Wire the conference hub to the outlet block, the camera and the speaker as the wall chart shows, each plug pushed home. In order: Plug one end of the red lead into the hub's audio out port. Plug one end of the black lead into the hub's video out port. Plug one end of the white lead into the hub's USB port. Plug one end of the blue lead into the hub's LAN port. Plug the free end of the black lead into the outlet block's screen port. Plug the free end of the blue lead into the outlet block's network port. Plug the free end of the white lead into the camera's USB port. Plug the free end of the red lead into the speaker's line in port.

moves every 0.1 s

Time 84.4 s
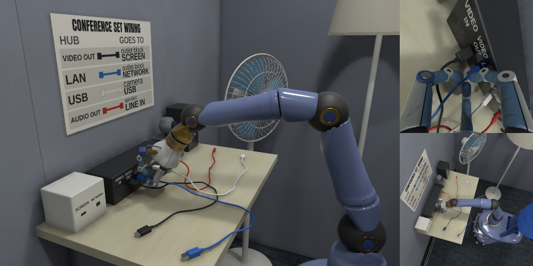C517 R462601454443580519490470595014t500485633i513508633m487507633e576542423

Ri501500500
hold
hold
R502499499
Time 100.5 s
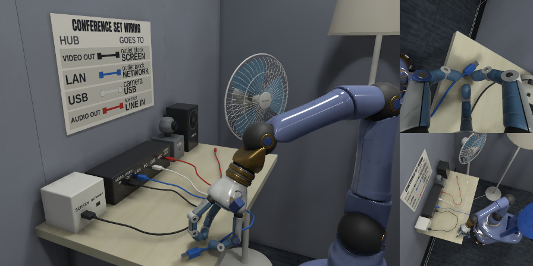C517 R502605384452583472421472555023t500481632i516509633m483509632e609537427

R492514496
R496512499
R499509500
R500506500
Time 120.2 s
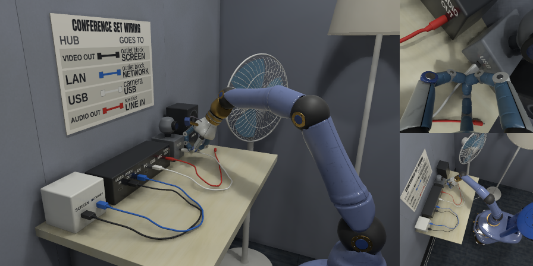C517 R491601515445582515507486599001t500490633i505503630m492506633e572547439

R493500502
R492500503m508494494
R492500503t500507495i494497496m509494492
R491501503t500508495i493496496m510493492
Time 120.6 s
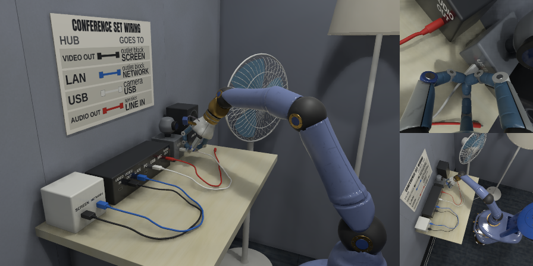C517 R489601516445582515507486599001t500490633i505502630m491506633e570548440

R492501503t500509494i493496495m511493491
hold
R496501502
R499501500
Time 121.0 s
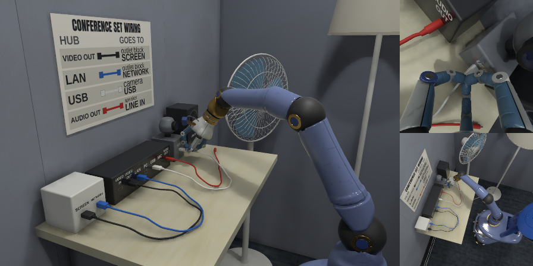C517 R489601516445582515507486599001t500490633i505502630m491505633e570549440

R502501499
hold
Rt500508495i494497496m509494492
R501500500t500507496i495497497m508494493
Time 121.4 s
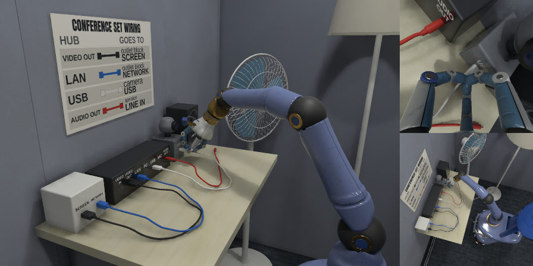C517 R489601516445582515507486599001t500490633i505503630m492506633e571548440

Rt500506496m508494494
Ri496497497
Rt500503497i499499499m505496495
Rt500498498i504502500m499499497
R500499500t500495499i508505502m495501499
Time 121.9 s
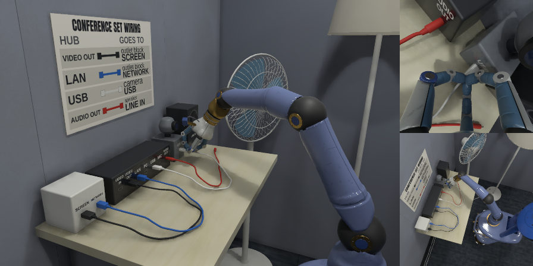C517 R489602516445582515507486599003t500489632i507503630m491506632e571548440

R500499500t500494500m495502500
Rm495502501
R500500500m498501500
hold
Ri501500500
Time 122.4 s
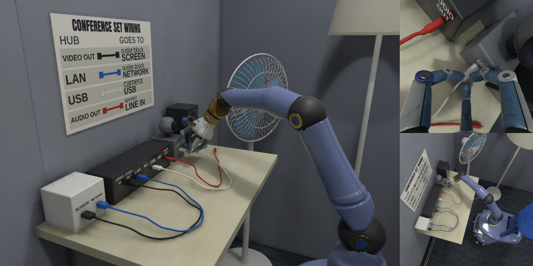C517 R489601516445582515507486599015t500484633i513508633m486508632e571548440

R502499499t500501500
R504499498
hold
hold
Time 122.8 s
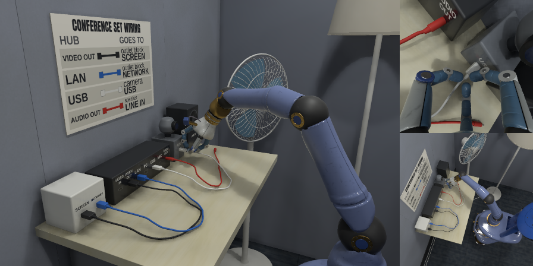C517 R490601515445582516507486599015t500485633i513507633m487507632e571548439

hold
R501499500
R503497499501499501500
R506495498502498502500
R508493496503498504500t500497500i502502500m498502500
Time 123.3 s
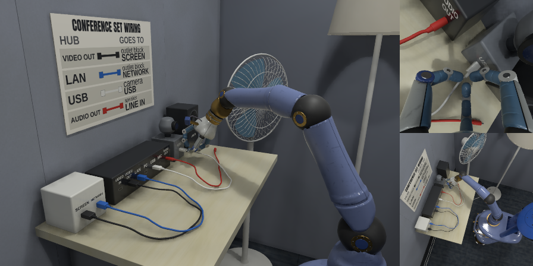C517 R491600515443581516506485599015t500485633i513507633m487507632e573546438

R511489495505497506500t500496500i503502500m497502500
R513485495506496507500
R516484495507496508500
R516485495507498507500
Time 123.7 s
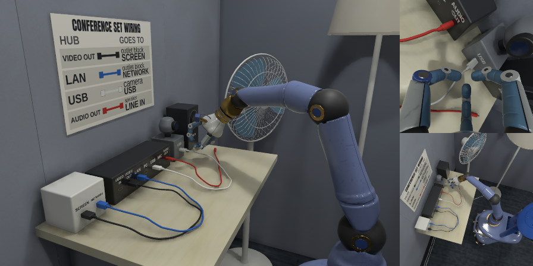C517 R496594513435573520503476597022t500481633i516509633m484509632e583542434

R518486497506502506500
R518490499506506504500
R519494501504511502500
R518497502502515501500
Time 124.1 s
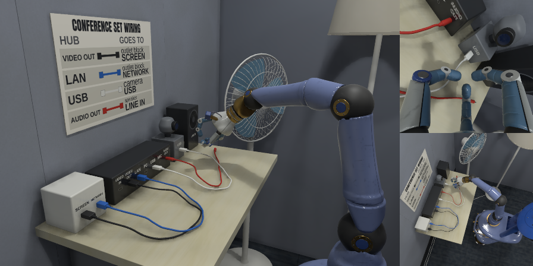C517 R504590512432567531512469594022t500481633i516509633m484509632e594539428

R518499504501518500500
R517500505501520499500
R515499506501521499500
R513499507501520499500
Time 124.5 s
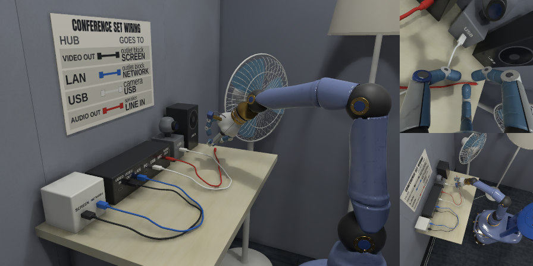C517 R512590515443566549538467587022t500481633i516509633m484510632e601537424

R511499508501520499500
R509500509500520498500
R507499511499520497500
R505500512497520497500
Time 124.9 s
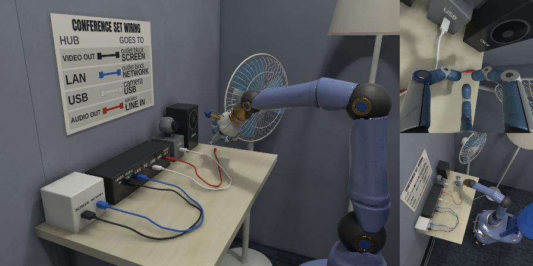C517 R516589519461567563559466573022t500481633i516509633m484510632e599538424

R503501512496520497500
R501503512495519496500
R499506513494519496500
R498510514493518497500
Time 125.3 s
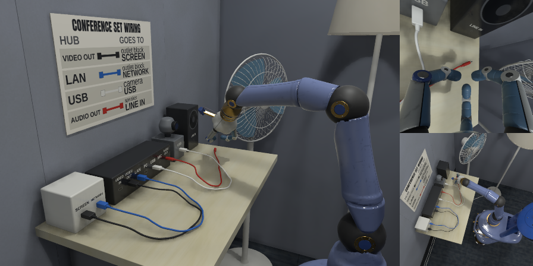C517 R518591524483574565576468556022t500481633i516509633m484510632e587540428

R497514514492517498500
R497516513492516498500
R497516511494514498500
R497514509496510499500
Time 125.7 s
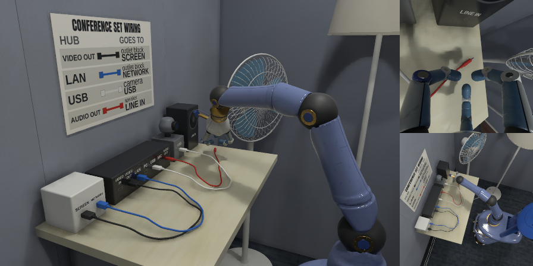C517 R517598529499581558587471541022t500481633i516509633m484510632e573545434

R498511506497507500500
R499507504498505500500
R499503502
hold
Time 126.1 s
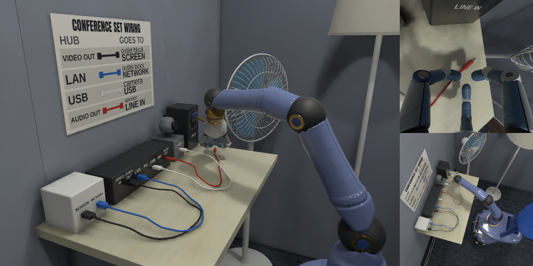C517 R516601531504583556590472535022t500481633i516509633m484510632e569548437

hold
R500505505
R500510509
R500515512
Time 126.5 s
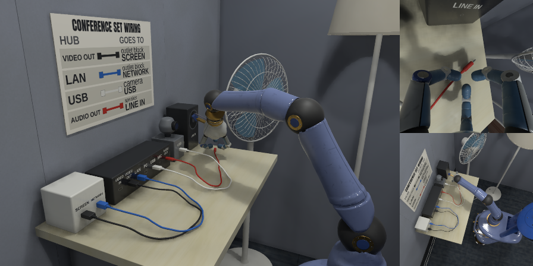C517 R516603533504583556590472535022t500481633i516509633m484510632e568549438

R500516512500499500500
R500515509
R500513504
R500509501
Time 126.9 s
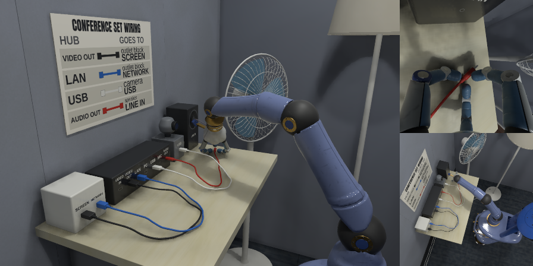C517 R516610537504583555589472535022t500481633i516509633m484510632e566551440

R500506500
hold
hold
R500504501t500503501i497499500m501498501
R500503501t500505501i496497500m503497501
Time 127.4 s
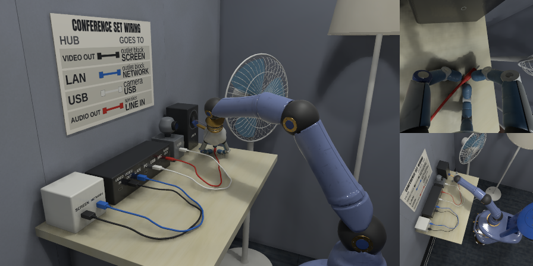C517 R516610537503583555590473535021t500482632i516509633m485510632e566551440

Ri496497500
R501503501501500499500t500504500i496497500m504496500
Rt500504500i495498500m504496500
Rt500504500i495498500m504496500
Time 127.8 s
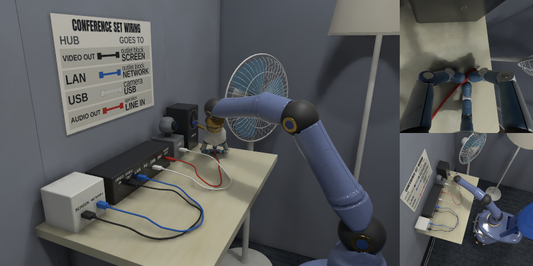C517 R516610537504583556589472535009t500488632i511506633m490507633e566551440

Rt500504501i499500500m504497500
Rt500500499i498499499m501499499
R500499501t500502497i495497496m504497496
R500495501t500502497i494497496m504496496
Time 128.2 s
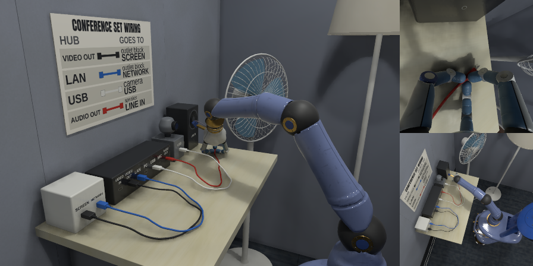C517 R516610537504583556589472535007t500489633i510506632m491506633e566551440

R500490500i496498498m503497497
R501487500i500501501
R501485500t500502499i499500500
R500484500
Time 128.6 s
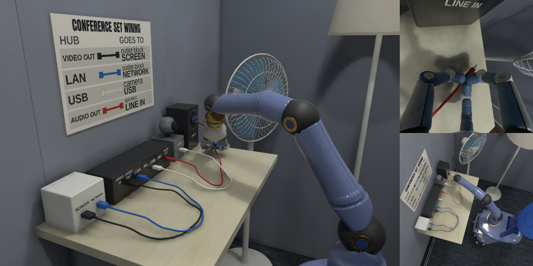C517 R516605537504583556589472535005t500489632i507504631m491506633e567550440

R499489500
R500496500
hold
hold
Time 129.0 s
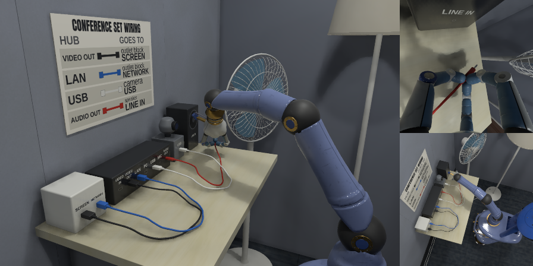C517 R516602537504583556589472535004t500489632i507504631m491506633e567550440

R499498500501498500500t500503498i498499499m504497497
R499495500503496500500t500505497i496497497m507495495
R500492500506493500500t500506496i494497496m508495494
R500489500508490500500
